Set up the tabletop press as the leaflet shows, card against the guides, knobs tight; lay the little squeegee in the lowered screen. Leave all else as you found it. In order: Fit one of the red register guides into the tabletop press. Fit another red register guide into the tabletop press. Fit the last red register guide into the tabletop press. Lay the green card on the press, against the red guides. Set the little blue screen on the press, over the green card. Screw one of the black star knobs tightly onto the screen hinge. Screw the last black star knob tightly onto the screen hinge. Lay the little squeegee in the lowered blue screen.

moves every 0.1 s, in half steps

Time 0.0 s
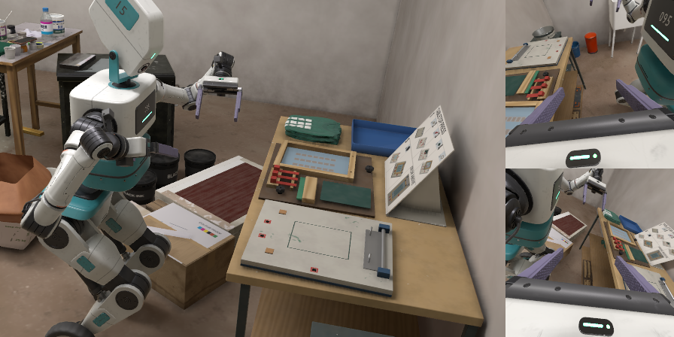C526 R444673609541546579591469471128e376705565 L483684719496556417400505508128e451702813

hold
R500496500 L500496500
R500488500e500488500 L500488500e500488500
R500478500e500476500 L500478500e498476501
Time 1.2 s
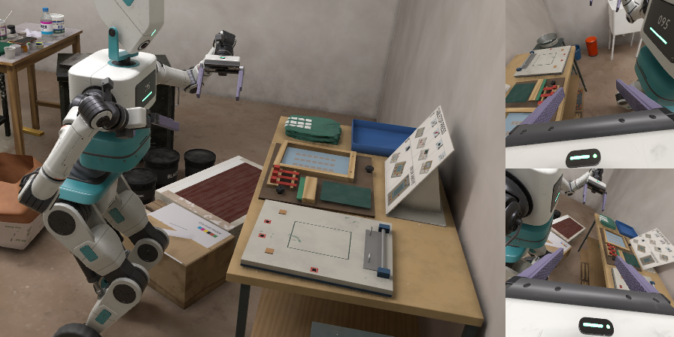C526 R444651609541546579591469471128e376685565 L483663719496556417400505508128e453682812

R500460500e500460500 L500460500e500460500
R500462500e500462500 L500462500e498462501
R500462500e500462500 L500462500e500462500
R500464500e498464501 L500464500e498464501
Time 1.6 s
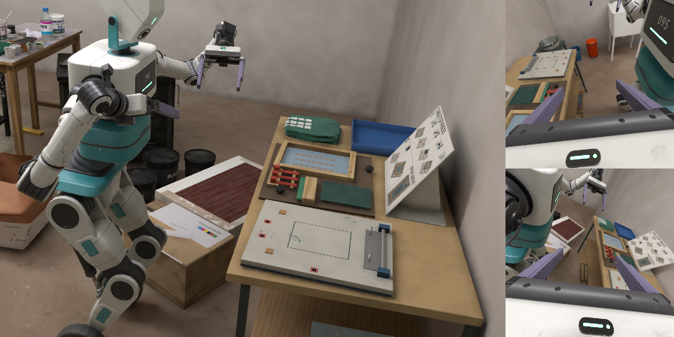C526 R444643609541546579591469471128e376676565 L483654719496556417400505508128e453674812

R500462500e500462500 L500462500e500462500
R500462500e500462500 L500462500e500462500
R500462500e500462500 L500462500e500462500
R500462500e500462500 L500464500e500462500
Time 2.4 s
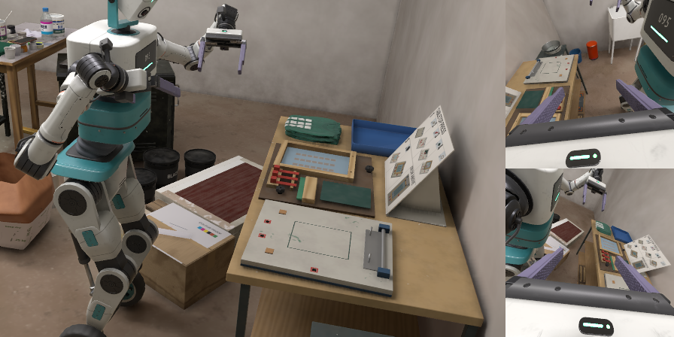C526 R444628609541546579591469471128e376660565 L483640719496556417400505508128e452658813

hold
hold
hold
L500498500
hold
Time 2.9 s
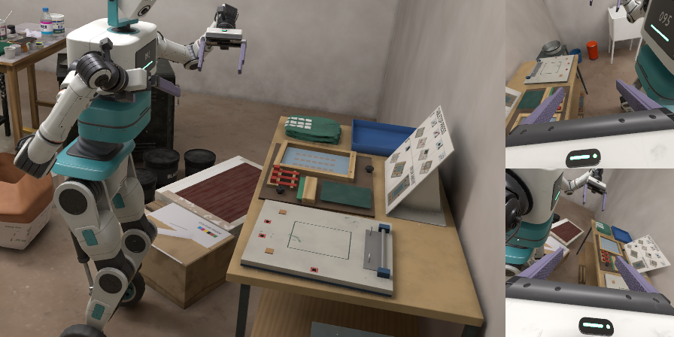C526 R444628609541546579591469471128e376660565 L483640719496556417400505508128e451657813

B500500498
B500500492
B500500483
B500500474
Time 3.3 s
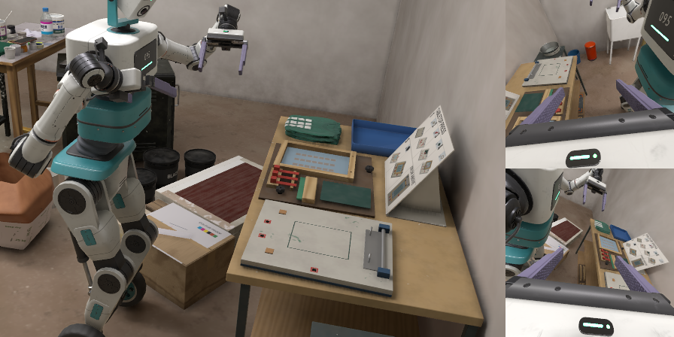C526 R441628608544546577589469468128e373660566 L484640715493556417401505512128e454657811

B500500466
R497500499 L501500497 B500500459
B500500451
B500500444
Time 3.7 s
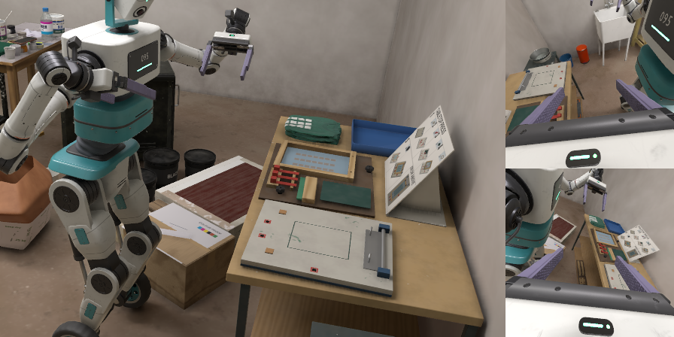C526 R428628601554546571584469456128e357660569 L486640702482556419403505525128e468657802

B500500438
B500500433
B500500429
B500500425
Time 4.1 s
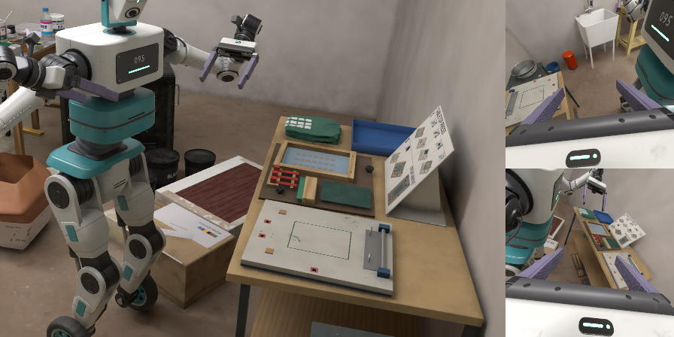C526 R407628595568546558573469439128e331660578 L485640681465556425411504545128e488657783

B500500422
B500500420
B500500420
B500500420
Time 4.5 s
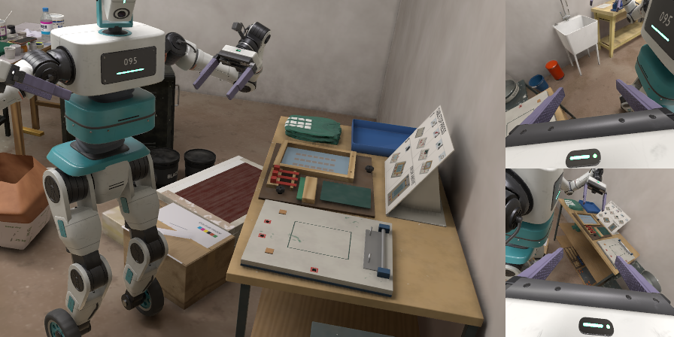C526 R382628593580546539556469423128e304660595 L478640658448556436425504566128e507657756

B500500422
B500500424
B500500427
B500500431
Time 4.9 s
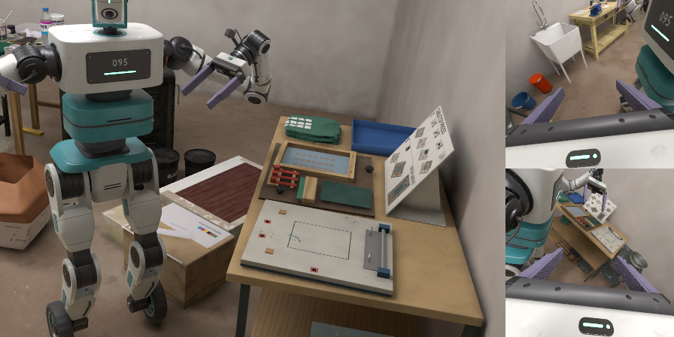C526 R358628598587546520536469412128e283660618 L467640638434556450442504581128e518657727

B500500436
B500500441
B500500448
B500500455
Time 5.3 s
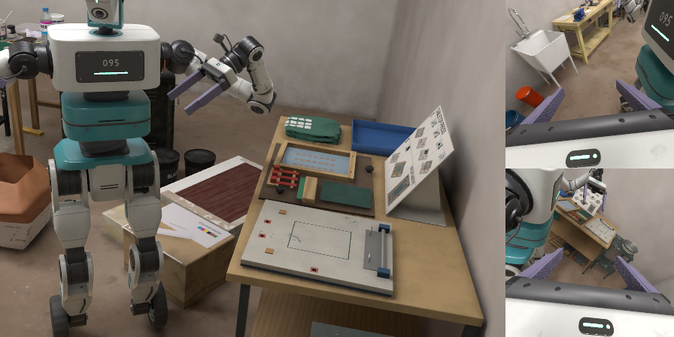C526 R341628605589546504521469407128e271660639 L456640626426556462457504590128e521657702

B500500463
B500500471
R502500499 B500500479
L501500502 B500500487
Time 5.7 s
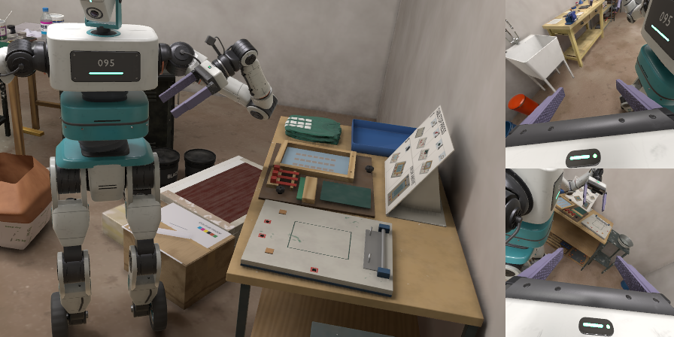C526 R334628609589546497513469406128e266660650 L449640620423556468464505593128e521657690

R502500499 B501500496
B508500500
L502500499 B519500501
B531500500
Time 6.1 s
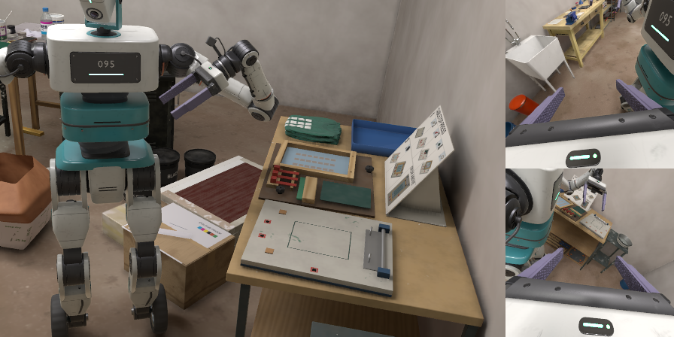C526 R336628604589546497513469406128e266660647 L451639616424556468464505593128e522657686

B541500500
B550500500
B557500500
B561500500
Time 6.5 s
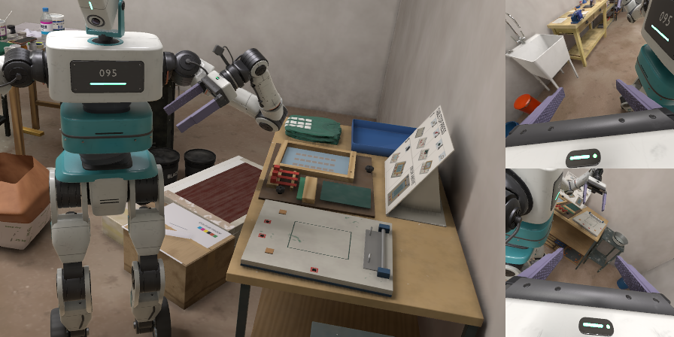C526 R342628582589546497513469406128e272660627 L457640593423556468464505593128e528657665

B563500500
B564500500
B562500500
B558500500
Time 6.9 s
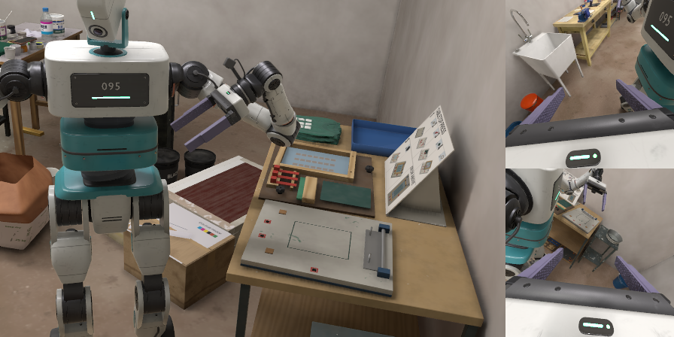C526 R350628554589546497513469406128e280660600 L465640566423556468464504593128e536657638

B551500500
B543500500
B534500500
B523500500
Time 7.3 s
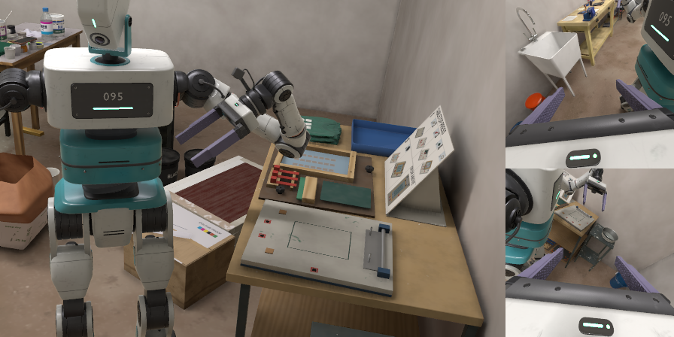C526 R355628537589546497513469406128e286660581 L470640548423556468465504593128e541657619

B511500500
B502500503
B499500511
B500500523
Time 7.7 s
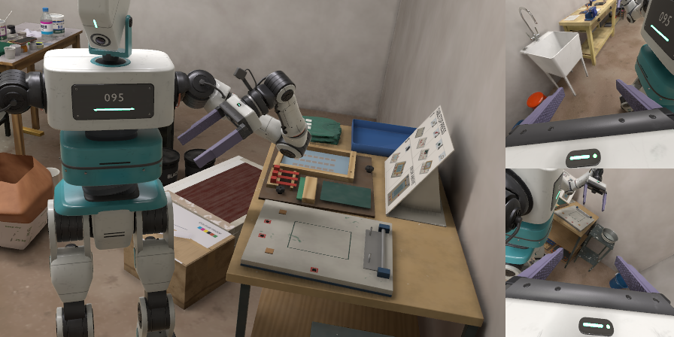C526 R357628535589546499515469406128e287660576 L472639549424556466462505593128e542657618

B501500534
L502500499 B501500543
R502500499 B500500552
L501500502 B500500560
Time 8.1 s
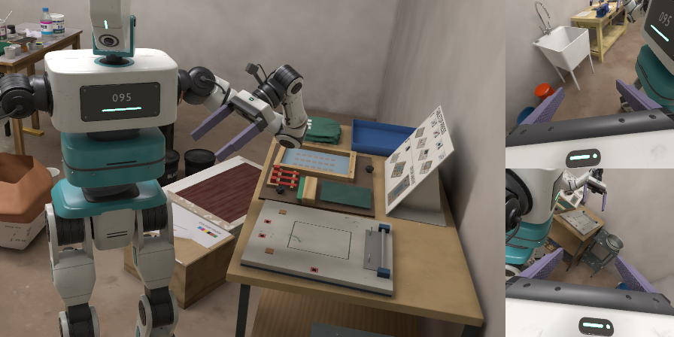C526 R371628528588546512528469409128e294660561 L482639559430556456449505586128e542657635

B500500566
B500500571
L501500502 B500500575
B500500577
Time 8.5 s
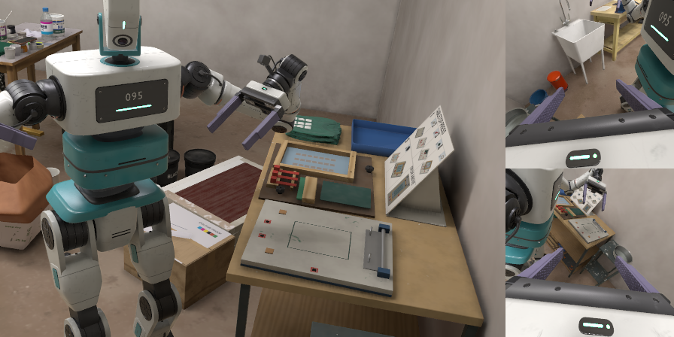C526 R393628522583546531548469418128e310660537 L495640577441556441431505573128e536657664

B500500577
B500500576
B500500573
B500500568
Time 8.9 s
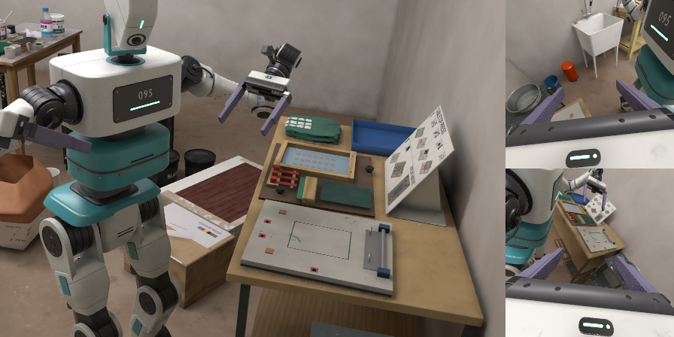C526 R417628521574546550566469431128e333660516 L503640598457556429417505555128e523657692

B500500562
B500500555
L499500498 B500500546
B500500536
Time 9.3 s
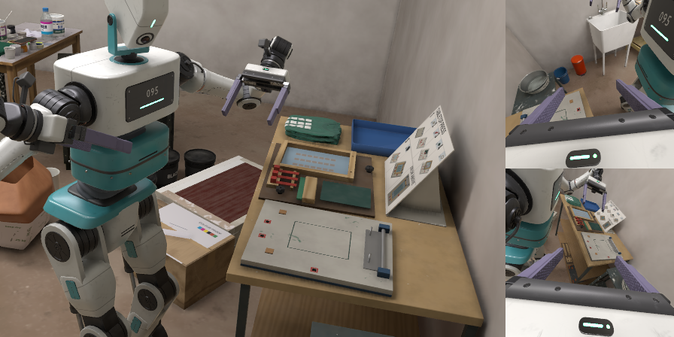C526 R433628523565546561576469443128e352660505 L506640613468556423409505541128e509657711

B500500526
R498500501 B500500516
R497500499 L499500498
hold
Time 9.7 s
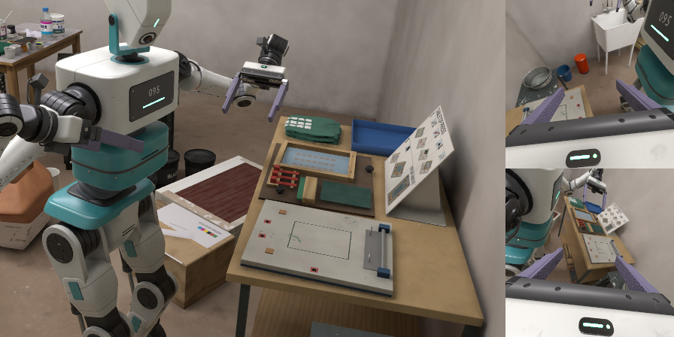C526 R437628524562546563578469446128e359660502 L506640617471556422407505537128e504657716

hold
hold
hold
R511516491502506504500 L509514516503490501460
R525536483501514508500 L518530532503478503460
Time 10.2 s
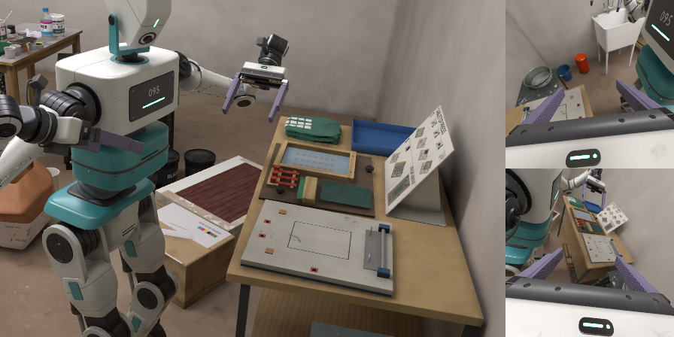C526 R438629523563546562577470444128e359660502 L507641618474556422406504535128e503657718

R536550476503520512500 L524544546503468503460e435532547
R543560469504526514500 L529552553506462504500e428550535
R550570464504530516500 L534558560507456506500e423558523
R555578460502532516500 L538562564509452505460e418564512
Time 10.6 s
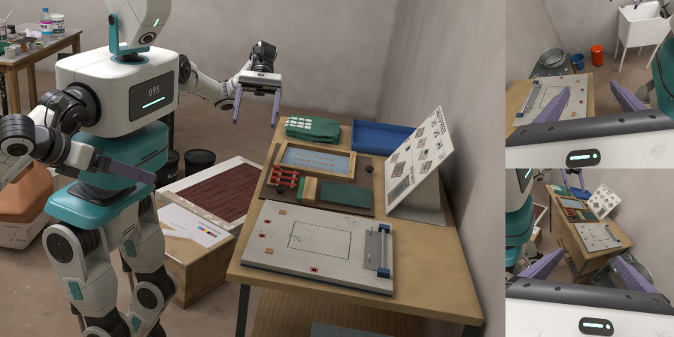C526 R447642517569551551568480430128e357664506 L514651629495558419400500507089e487667726

R558582458503534518500 L541566572509448507460
R558582456503536518500 L546566574509446507460
R557582455503536518500 L551564576509448507500
R558582456503534518500 L557560580509450507500
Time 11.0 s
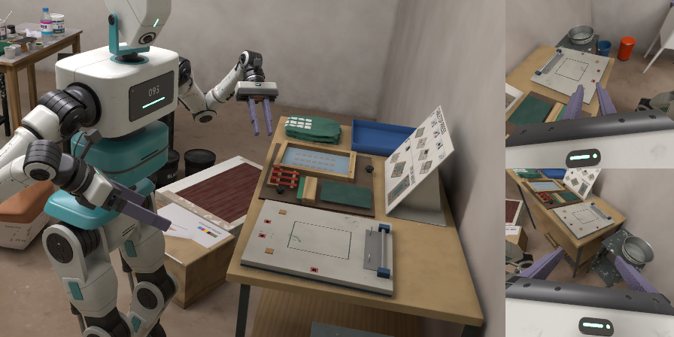C526 R460661507572560535550490414128e355664507 L523666645523563426406496467031e468680725

R556582457503534518500 L560560581509448507500
R554580458505534517500e502464478 L558562582509448505500
R545568464504530516500 L553562584509448505500
R533552471503522512500 L548562584509448507500
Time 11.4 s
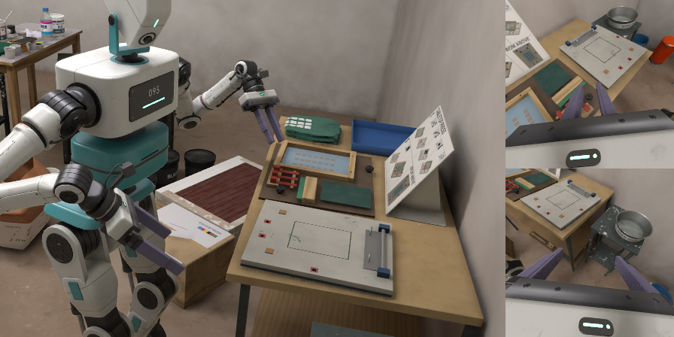C526 R471678499570569520529499404128e355656502 L536679664546568443426495433031e455685723

R521528483500514506500 L540562581509446507500
R508510492 L532564577509446505500
L520566574509448505500
L504566568509448505500
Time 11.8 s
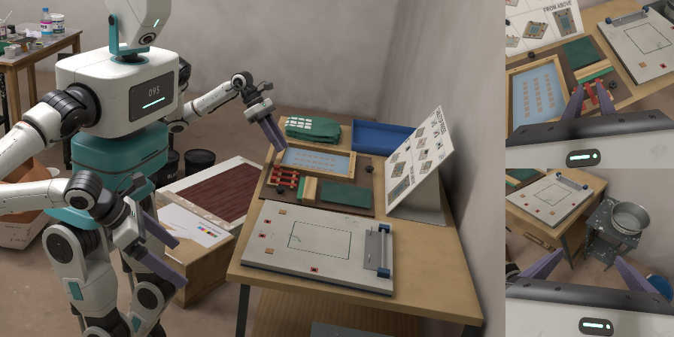C526 R474682497569571516523500403128e356654500 L543693682560574470458497409031e445689719

L494558552509454505500
L488546538506466504500e462518466
L490528522503480501500
L495510509
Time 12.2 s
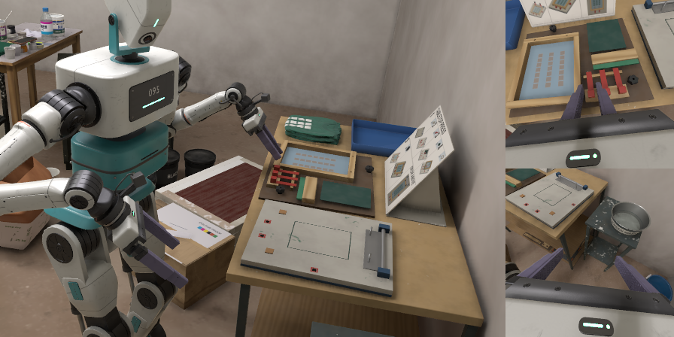C526 R474682497569571516523500403128e356654501 L541703690564576489484500401031e436692713

L498502501501498502500
L500500500
hold
L502510499
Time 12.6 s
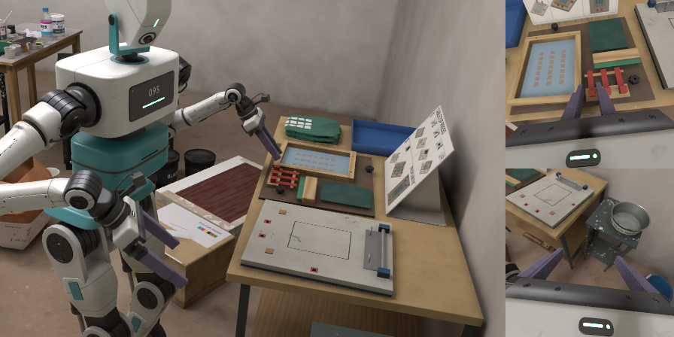C526 R474682497569571516523500403128e356654501 L541704691563577490485500401031e436692713

L503526497500502500500
L503536497
L501534497502502499500
L499532498
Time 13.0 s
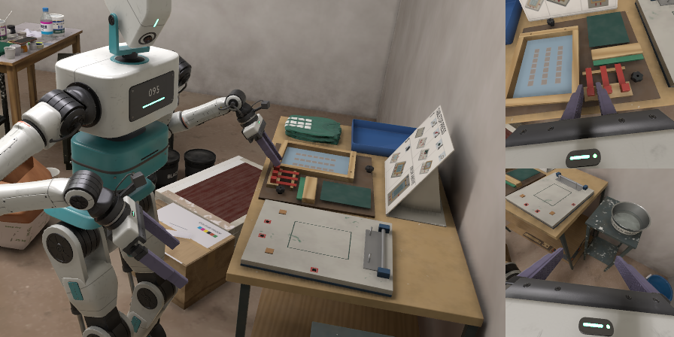C526 R474682497569571516523500403128e356654501 L541710690563577489483500401031e433693711

L500528500
L500520500
hold
L500502500
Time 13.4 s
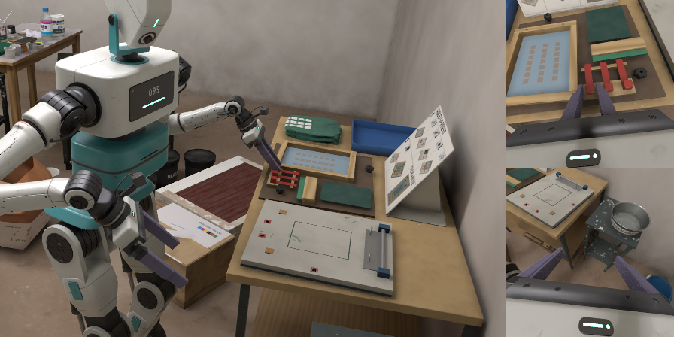C526 R474682497569571516523500403128e356654501 L541715690563577490483501401031e431693709

L500500500500500500469
hold
hold
hold
hold
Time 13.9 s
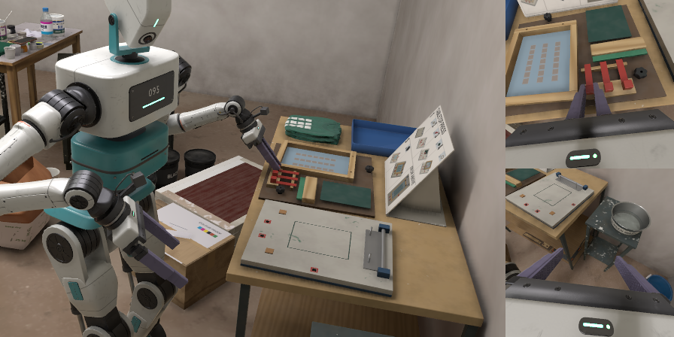C526 R474682497569571516523500403128e356654501 L541715690563577490483501401019e431693709

hold
hold
L500492500
L500480500
L505466502
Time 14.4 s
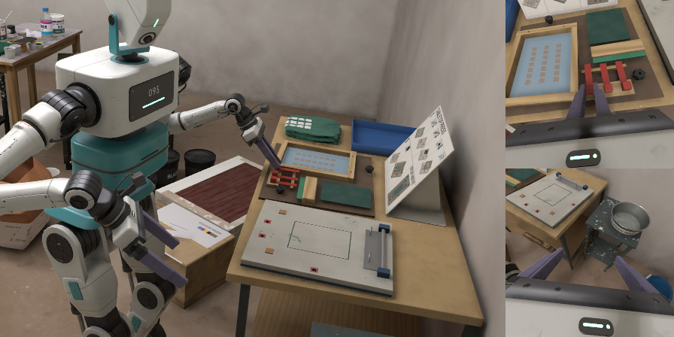C526 R474682497569571516523500403128e356654501 L541712690563577490483501401019e432693710

L513454505
L524456486
L534464451
L537478422500502500500
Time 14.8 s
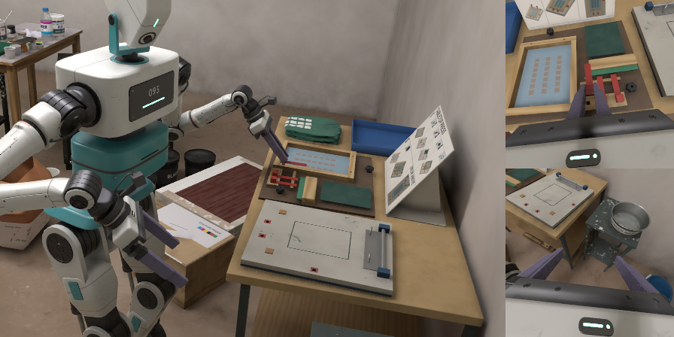C526 R474682497569571516523500403128e356654501 L547703683563577490483501401019e444693713

L530490405
L520498398
L510498394e563506474
L498498392497502499500e568490496
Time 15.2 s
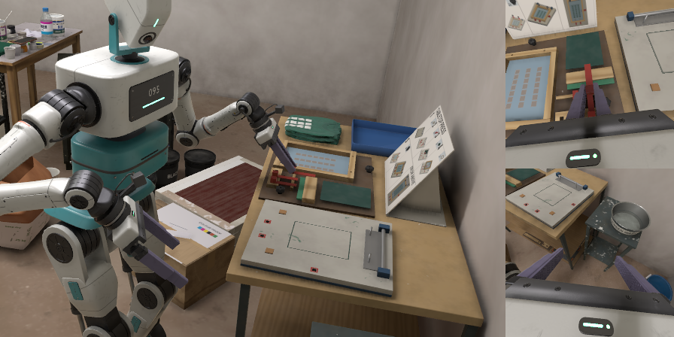C526 R474682497569571516523500403128e356653501 L551702661563577490483501401019e460695707

L487500391e580472514
R500500500 L477500393498504501500e600446527
L466500399e614430524
L456502406e611430501
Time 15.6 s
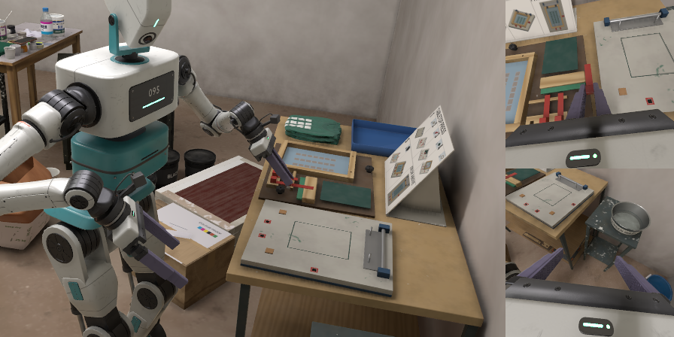C526 R474682497569571516523500403128e356654501 L546702638564576489482501402019e482685711

L448504411e602440475
L440502414499504503500e594452450
L437502416e582466427
L441500412e566480403
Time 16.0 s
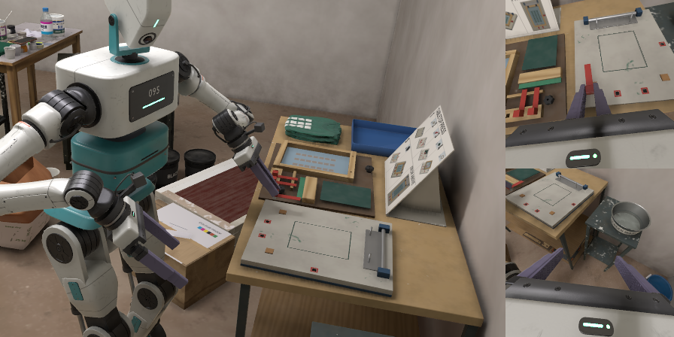C526 R474682497569571516523500403128e356654500 L534702619564576488481500402019e503675700

L456500401e552486387
L471500395499504503500e543480385
L479500394e538466389
L484504398e530460396
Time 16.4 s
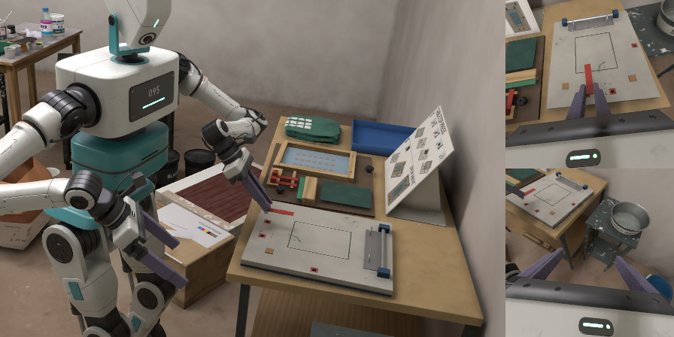C526 R474682497569571516523500403128e356654500 L528702596563576487480500402019e513670675

L485512407e519462410
L488524429e510470435
L493536462e505482470
L496536486e504490494
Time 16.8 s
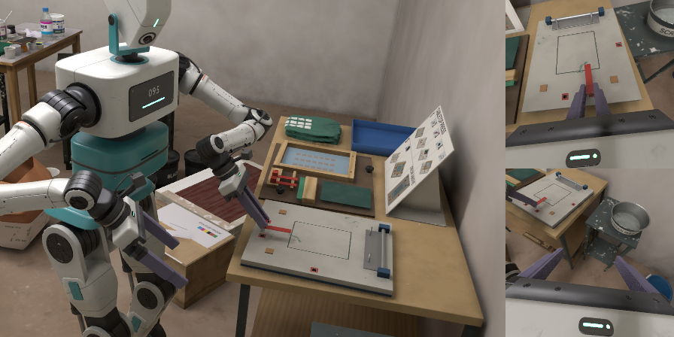C526 R474682497569571516523500403128e356654501 L526708584563576487479500402019e516663660

L499520498500502500500
hold
hold
hold
L499510498501502502500
